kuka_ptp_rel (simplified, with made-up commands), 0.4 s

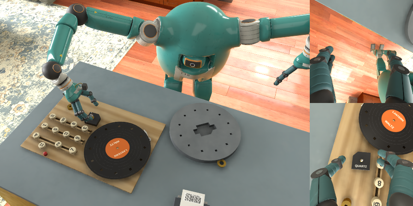R joints 77 117 -67 91 -31 71 171, 440 -467 72, 17 54 -82, 98 -16 10, 77, tips 0 -47 146, 12 46 147, -12 46 146. L joints 137 111 -82 119 -64 106 -50, 370 378 191, 0 0 -100, 0 -100 0, 126, tips 0 75 145, 12 -74 147, -12 -74 147. Torso joints 371. Base. Camera 1188 -177 986, -66 -2 -75, -2 100 0

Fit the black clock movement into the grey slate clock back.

R: PTP_REL {A1 -0.39, A2 -0.19, A3 -0.54, A4 0.33, A5 0.16, A6 -0.95, A7 -0.55}
R: GRIP(77.1)
